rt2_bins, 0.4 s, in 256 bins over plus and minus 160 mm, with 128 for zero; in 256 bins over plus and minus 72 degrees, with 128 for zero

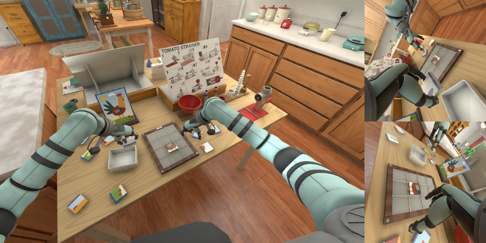R 509 -165 98, -4 -8 -100, 50 86 -9, 47, tips 12 -1 105, 12 79 105, 5 36 62. L 512 108 141, 19 4 -98, -23 97 0, 31, tips 13 -10 105, 13 -69 106, 5 -38 53. Base. Camera 104 -19 645, 67 -17 -72, -23 -97 1

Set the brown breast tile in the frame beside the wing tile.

0 128 128 128 128 128 128 108 128 128 128 128 128 128 128 128 128 128 129 128 128 128 128 205 128 128 128 128 128 128 128 128 128 147 168 104
